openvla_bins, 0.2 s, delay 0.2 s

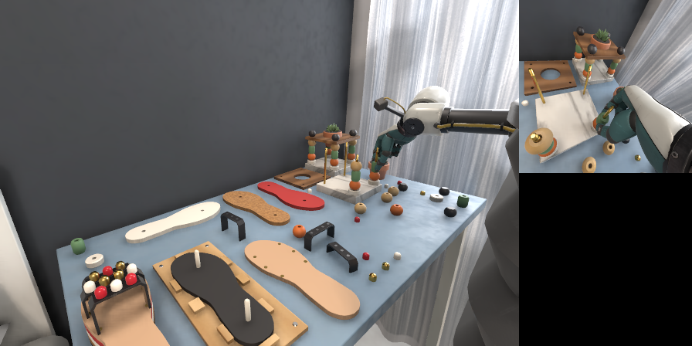R 348 -25 814, -25 90 36, 11 -35 93, 10, tips 16 29 124, 16 62 126, 7 45 63, -10 43 56, -22 42 51. Base. Camera 346, -4 -94 -33

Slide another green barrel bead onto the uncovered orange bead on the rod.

127 111 122 128 128 128 40 128 124 128 128 133 129 128 128 128 128 128 128 128 128 128 128 128 128
